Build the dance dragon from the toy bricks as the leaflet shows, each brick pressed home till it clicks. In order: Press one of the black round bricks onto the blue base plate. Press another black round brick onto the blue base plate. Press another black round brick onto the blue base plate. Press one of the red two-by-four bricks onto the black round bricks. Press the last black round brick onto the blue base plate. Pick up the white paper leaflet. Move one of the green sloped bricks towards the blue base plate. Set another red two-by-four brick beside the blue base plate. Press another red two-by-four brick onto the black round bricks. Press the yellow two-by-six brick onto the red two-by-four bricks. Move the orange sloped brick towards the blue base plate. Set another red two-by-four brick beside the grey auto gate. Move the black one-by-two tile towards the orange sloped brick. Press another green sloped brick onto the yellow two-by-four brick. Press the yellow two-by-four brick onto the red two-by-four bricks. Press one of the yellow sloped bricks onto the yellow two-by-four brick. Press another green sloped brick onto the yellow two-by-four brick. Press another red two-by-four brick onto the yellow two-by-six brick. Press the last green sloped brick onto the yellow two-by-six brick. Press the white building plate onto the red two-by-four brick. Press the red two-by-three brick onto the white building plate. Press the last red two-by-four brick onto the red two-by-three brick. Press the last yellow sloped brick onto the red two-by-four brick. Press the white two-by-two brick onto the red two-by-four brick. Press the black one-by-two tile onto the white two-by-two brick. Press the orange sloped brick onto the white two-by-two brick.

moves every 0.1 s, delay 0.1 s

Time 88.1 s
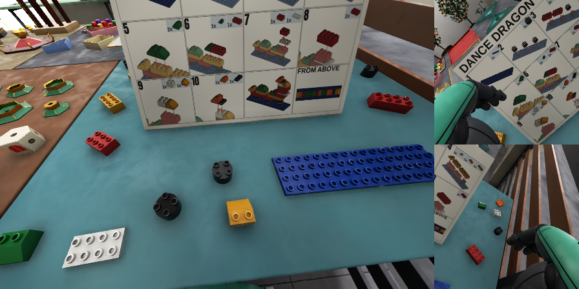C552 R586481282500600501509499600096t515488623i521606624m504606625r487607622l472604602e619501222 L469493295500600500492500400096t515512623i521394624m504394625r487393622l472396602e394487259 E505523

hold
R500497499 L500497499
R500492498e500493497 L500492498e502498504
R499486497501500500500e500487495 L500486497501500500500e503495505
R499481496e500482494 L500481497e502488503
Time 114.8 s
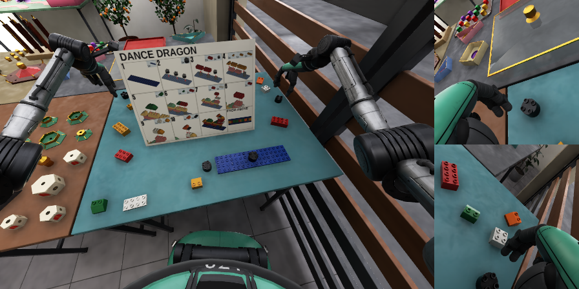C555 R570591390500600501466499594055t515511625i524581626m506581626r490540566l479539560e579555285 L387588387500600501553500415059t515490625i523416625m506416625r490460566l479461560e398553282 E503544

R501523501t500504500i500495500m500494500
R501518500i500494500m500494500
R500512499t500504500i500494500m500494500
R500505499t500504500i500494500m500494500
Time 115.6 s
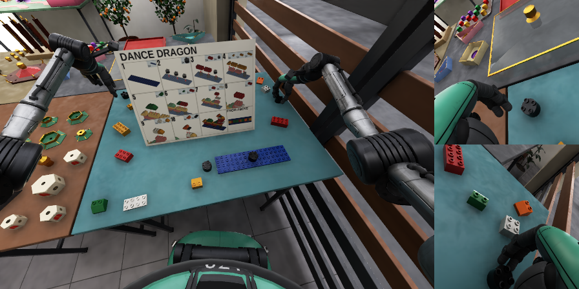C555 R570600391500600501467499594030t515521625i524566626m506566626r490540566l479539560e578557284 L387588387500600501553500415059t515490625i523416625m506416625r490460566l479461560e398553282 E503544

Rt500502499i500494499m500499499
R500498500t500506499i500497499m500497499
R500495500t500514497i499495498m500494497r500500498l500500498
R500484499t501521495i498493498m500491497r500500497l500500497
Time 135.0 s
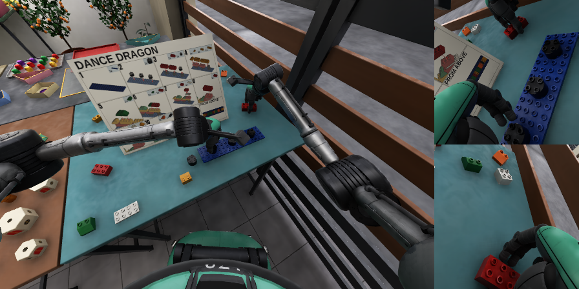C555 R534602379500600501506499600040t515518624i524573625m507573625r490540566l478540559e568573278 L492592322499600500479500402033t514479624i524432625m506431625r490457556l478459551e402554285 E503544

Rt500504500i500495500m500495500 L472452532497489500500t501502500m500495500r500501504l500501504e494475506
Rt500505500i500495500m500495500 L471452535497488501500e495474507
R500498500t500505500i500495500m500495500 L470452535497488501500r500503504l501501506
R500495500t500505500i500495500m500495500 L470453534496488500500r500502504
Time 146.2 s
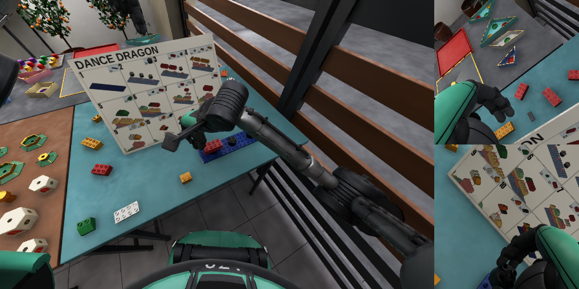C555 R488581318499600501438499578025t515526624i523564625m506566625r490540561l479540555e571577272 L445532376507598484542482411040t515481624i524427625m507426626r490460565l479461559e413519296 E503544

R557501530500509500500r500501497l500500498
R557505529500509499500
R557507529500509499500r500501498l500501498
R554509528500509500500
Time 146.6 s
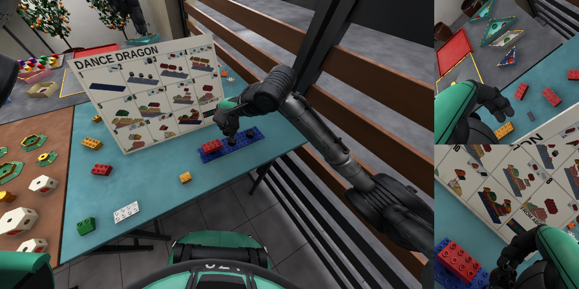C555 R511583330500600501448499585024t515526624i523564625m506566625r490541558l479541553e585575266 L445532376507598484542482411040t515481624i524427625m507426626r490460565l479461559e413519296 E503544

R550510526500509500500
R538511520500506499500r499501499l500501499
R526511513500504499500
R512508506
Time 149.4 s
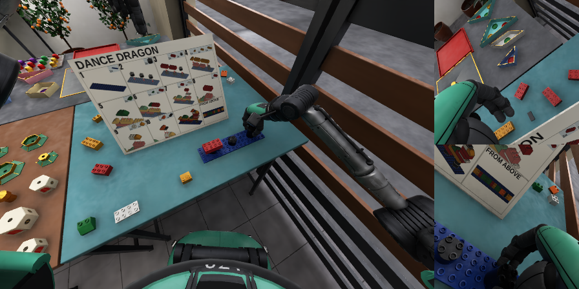C555 R529596339500600503458498591024t515526624i523564625m505565624r490543556l478542551e594577257 L445532376507598484542482411040t515481624i524427625m507426626r490460565l479461559e413519297 E503544

R500503500t500499500i500499500m500499500 L504521495
R500503500i500501500m500501500 L504527493t500495500i500504500m500506499
R500500500t500499500i499502500m500502500 L504526493t500494500i500506500m500506500
R500488499t500499500i500502500m500502500 L504522493t500494500i500506500m500505500
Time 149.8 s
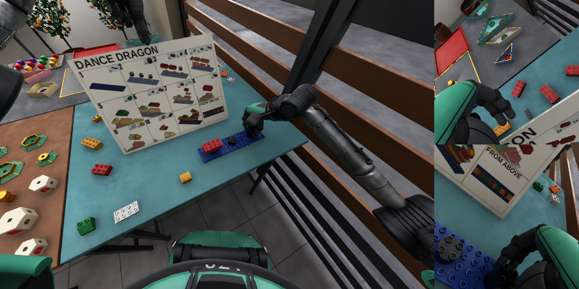C555 R529597339500600502458499591028t515523624i524565625m505566625r490543556l478542551e593577257 L446540373506599484542483411030t515476625i524431626m507432625r490460565l479461559e409525295 E503544

R500474499t500498500i500503500m500503500 L503517493t500495500i500506500m500505500
R500460500t500492500i500510500m500508500r500500503l501498502 L501509496t500495500i500506500m500506500
R500452500t500487500i500515500m500514500r500499504l500499503 L500503499500500500500t500495500i500506500m500505500
R501448500i500514500m501513500r500498507l501498505 L500500500t500495500i500506500m500505500
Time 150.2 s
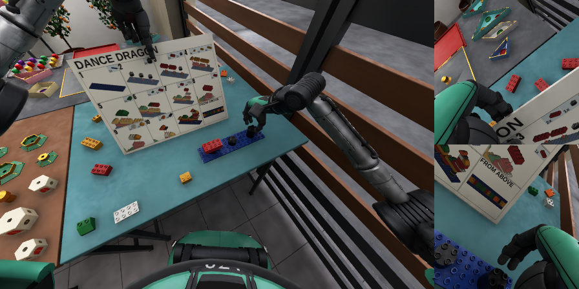C555 R529585339500600502458498591040t514518624i523572625m506573625r490542558l478541552e593573263 L447546371506599484541483411016t515470625i524439626m507440626r490460565l479461559e407528294 E503544

R501452499l500499504 Lt500494500i500507500m500506500
R500463499r500500503 Lt499494500i500507500m500505500
R500477499t501499500r500500502l500500502 Lt499494500i500506500m500506500
R500489500r500500502 Lt500494499
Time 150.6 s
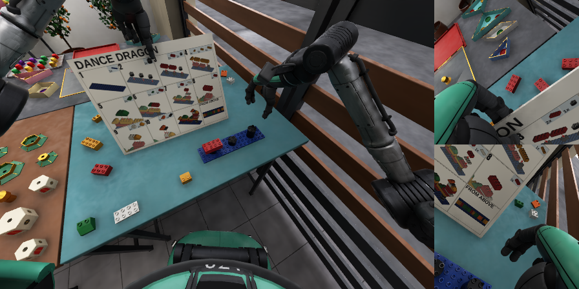C555 R529567338500600502458498591059t514510624i524583625m506584625r490541563l478540557e591568270 L447546371506599484541483411002t515463625i524446626m507446626r490460565l479461559e407528294 E503544

Rr500500502l500500502 Lt501493497i498506497m499503498
Rr500500502 Lt502481492i496512495m499506495r500499498l500500498
Lt504471487i496515493m499511493r500500497l501500497
R500500499l501499501 Lt504470486i496515493m499513493r500500497
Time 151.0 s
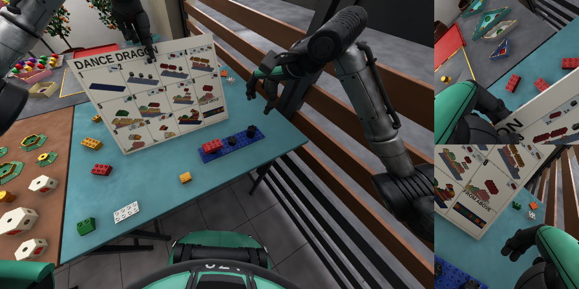C555 R529565338500600502458499591059t515509624i524583625m506584625r490541566l478540559e591567270 L447546371506598484541483411000t515462624i524448626m506448625r490460564l479461558e407528294 E503544

L501498498r500500497l501499497
L504494493r500500497
L507490486m497512493l500500498
L509487480r500499497l500500498
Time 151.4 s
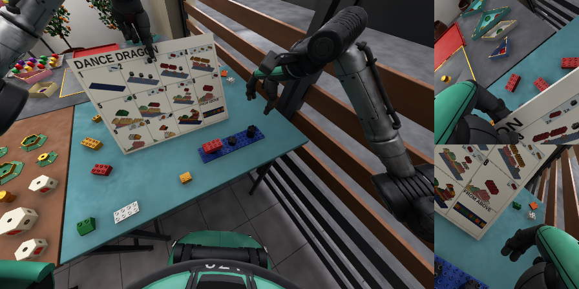C555 R529566338500600502458499591059t515509624i524583625m506584625r490541566l479539560e591567270 L448545369506598484542483411000t515461624i524449625m508448625r490460561l479460555e407528294 E503544

L510486476e491490495
L510485476r500499497l500499498e490486494
L510485478e493485495
L508486484e495483496
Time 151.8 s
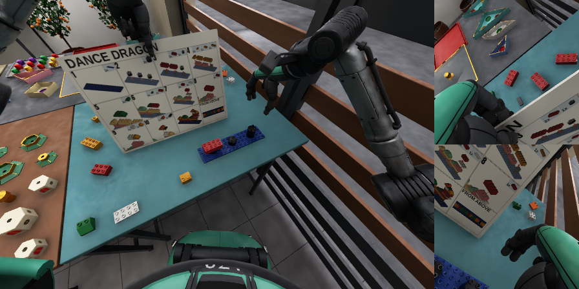C555 R529565338500600501458499591059t515509624i524583625m506584625r490541566l479539560e591567270 L452540360506599485542483411000t514461624i524449625m503449624r490459557l479460552e403524292 E503544

L505484490r500499499l500499499e498481497
L502479494e500481498
L500471496500501500500e502479498
L494469488500504500500r499498499e495481493
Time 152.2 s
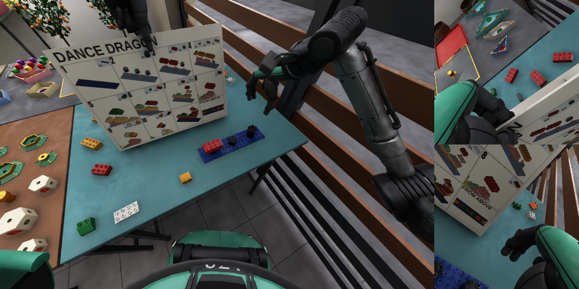C555 R529565338500600502458499591060t515509624i524583625m506584625r490541566l479539560e591567270 L454533356506599484541483411000t514461624i524449625m503449624r490458556l478459551e403516290 E503544

L487468477500509500500
R500500499 L479476464500513500500
L474485457499516500500
L472491455499518500500
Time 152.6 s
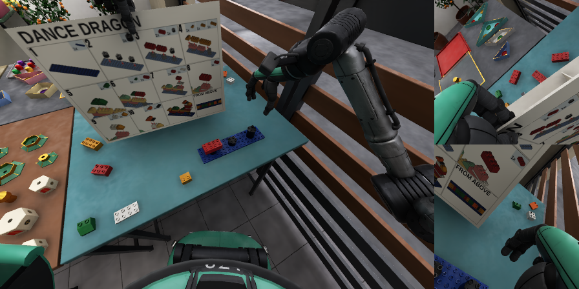C555 R529566338500600502458499591060t515509624i524583625m506584625r490541566l479539560e591567270 L448522346504599484529484406000t514461624i524449625m503449624r490457556l478458551e393514283 E503544

L472493454499518500500
L472493453499518500500
L472494453499518500500
L472494454499518499500
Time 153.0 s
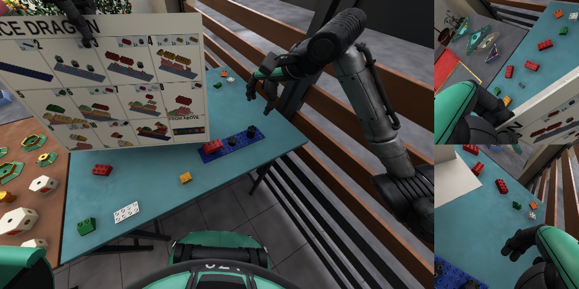C555 R529566338500600501458499591060t515509624i524583625m506584625r490541566l479539560e591567270 L436520327499599483504483402000t514461624i524449625m503449624r490457556l478458551e380518268 E503544

L472495454499518499500
L472495453499518500500t503471486i496515493m502512493
L473494453499518500500
L473494453499518500500
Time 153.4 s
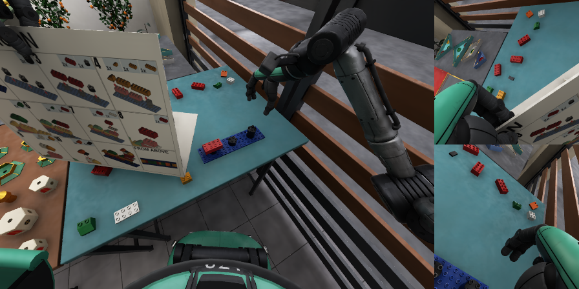C555 R529566338500600502458499591060t515509624i524583625m506584625r490541566l479539560e591567270 L424518308495598483479483404000t514461624i521449625m506449624r490457556l478458551e371520247 E503544

L472495454499518500500m498509495
L473495455500518500500e495508451
L475494458500517499500e499510458
L480495466499513499500m499511494e501508470
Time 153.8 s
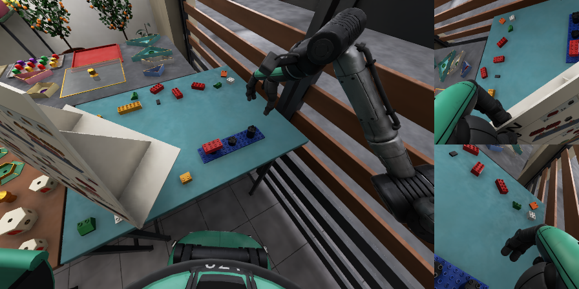C555 R529566338500600502458499591060t515509624i524583625m506584625r490541566l479539560e591567270 L413516289491598485455483412000t513461624i519449625m506448624r490457556l478458551e369523226 E503544

L485497476499509500500e501507480
L492498487499505500500e501503490
Le500501497
hold
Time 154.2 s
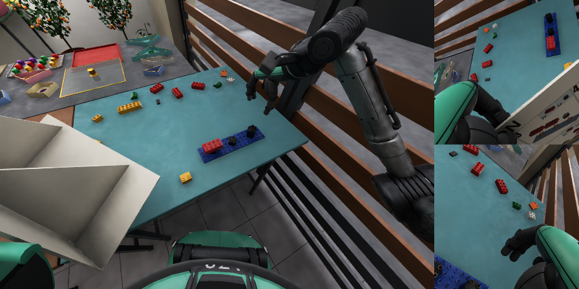C555 R529566338500600502458499591060t515509624i524583625m506584625r490541566l479539560e591567270 L407515280490598485446482418000t513461624i519448625m504449624r490457556l478458551e369525220 E503544

hold
R504503511500506500500
R507506524500513500500
R510508536500518500500
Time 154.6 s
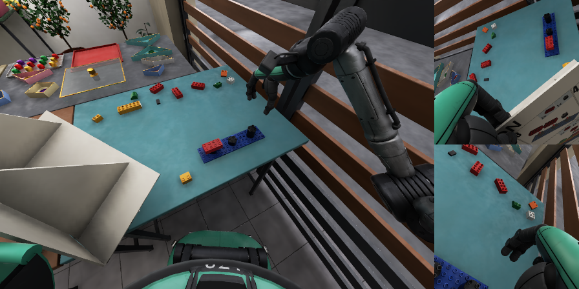C555 R530566341500600501463499593060t515509624i524583625m506584625r490541566l479539560e590567271 L407516281490598485446482418000t513461624i519448625m504449624r490457556l478458551e369525221 E503544

R512510542500521500500
R513510543500522500500 Lt503472487
R513510541501521500500
R512509539501520500500
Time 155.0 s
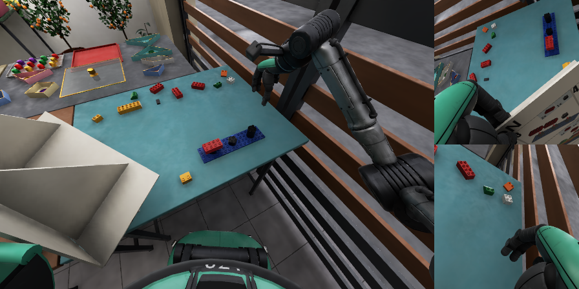C555 R535570358500600500492500600060t515509624i524583625m506584625r490541566l479539560e584565277 L407516281490598485446482418000t513461624i519448625m504449624r490457556l478458551e369525220 E503544

R511509538501520500500
R511508538501520500500
R511509539502520499500
R511509538501519499500
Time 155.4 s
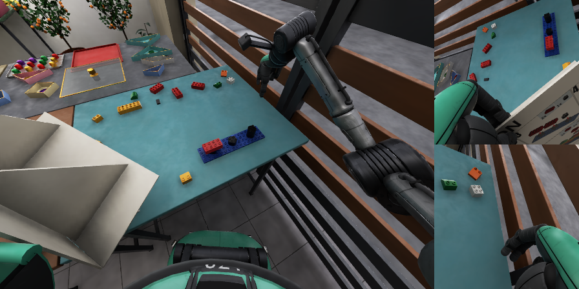C555 R540574374499600500520500598060t515509624i524583625m506584625r490541566l479539560e575561284 L407516281490598485446482418000t513461624i519448625m504449624r490457556l478458551e369525221 E503544

R511509538501519500500 Lt502472487m501510495
R511508537501519500500
R510507534502518499500
R508505527502514499500
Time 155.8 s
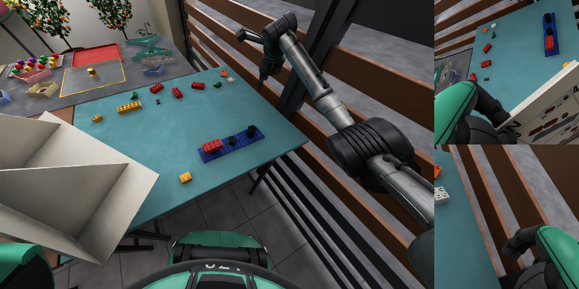C555 R545578389499600500545500589060t515509624i524583625m506584625r490541566l479539560e563551291 L407516281490598485446482418000t513461624i519448625m506449624r490457556l478458551e369525220 E503544

R506504519501510499500
R504502510501505500500
R502500504501502500500
hold
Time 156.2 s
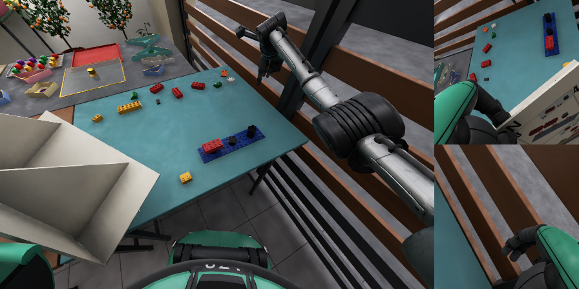C555 R547580396499600501555500583060t515509624i524583625m506584625r490541566l479539560e557545293 L407516281490598485446482418000t513461624i519448625m506449624r490457556l478458551e369525220 E503544

hold
hold
hold
L500499500500501500500
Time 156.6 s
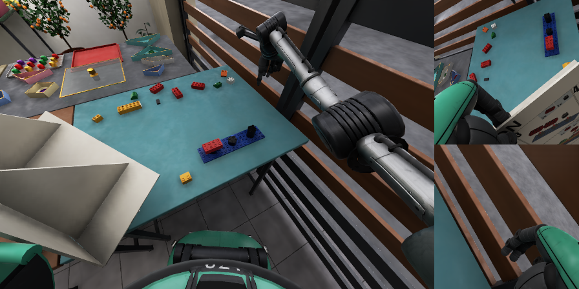C555 R547580396499600501556499583060t515509624i524583625m506584625r490541566l479539560e557545293 L407516281490598485446482418000t513461624i519448625m506449624r490457556l478458551e369525220 E503544

L501499500
B500500502
L502498501500501501500t501472487 B500500503
L502498502 B501500505
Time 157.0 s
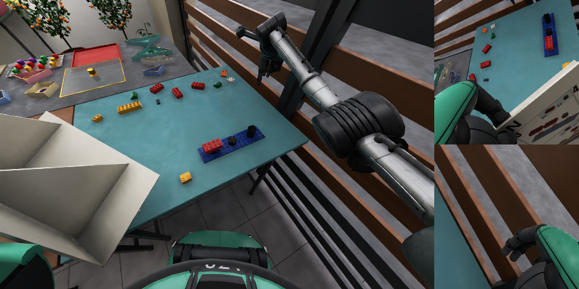C555 R547580396499600501556499583060t515509624i524583625m506584625r490541566l479539560e557545294 L408515281490598485445482419000t513461624i519448625m506449624r490457556l478458551e369524221 E503544

L502499503500501500500 B501499505
L503499503 B501499507
L504499503500502500500 B501499507
L504498503 B502499509
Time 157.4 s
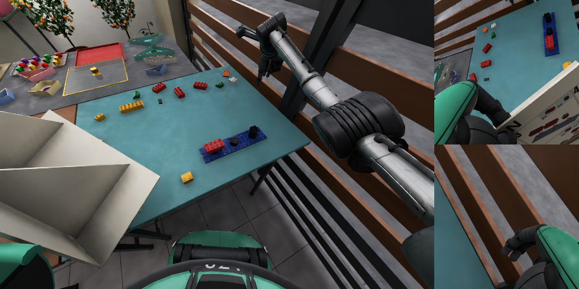C555 R547580396499600501556499583060t515509624i524583625m506584625r490541566l479539560e557545294 L409515282490598485444482419000t513461624i519448625m506449624r490457556l478458551e369524222 E503544

L504499504500502500500 B502499510
L505499505500503500500 B502499511
L505499505500503500500 B502499511
L505499505500503500500 B502499512
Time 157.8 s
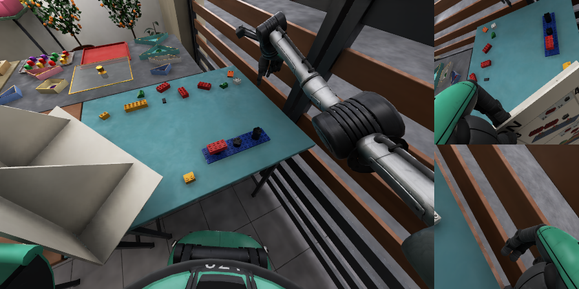C555 R547580396499600501556499583060t515509624i524583625m506584625r490541566l479539560e557545294 L410516284489598485441482421000t513461624i519448625m506449625r490457556l478458551e369523225 E503544

L506499505500503500500 B502499514
L506499505500503500500 B502499515
L507498506500503500500 B502499515
L508498507500503500500 B503498516
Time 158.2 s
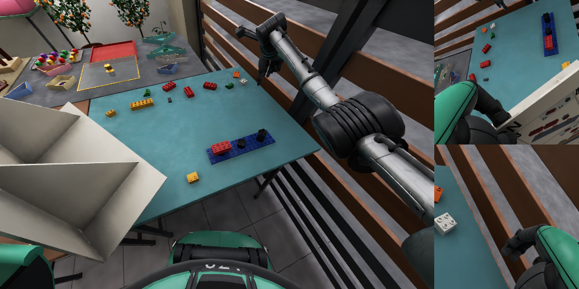C555 R547580396499600501556499583060t515509624i524583625m506584625r490541566l479539560e557545294 L413516286488598486438482424000t513461624i519448625m506449625r490457556l478458551e369523228 E503544

L508499507500503500500 B503498517
L509499507500503500500 B503498518
L509499507500504500500 B503499519
L508498507501504500500 B504498520
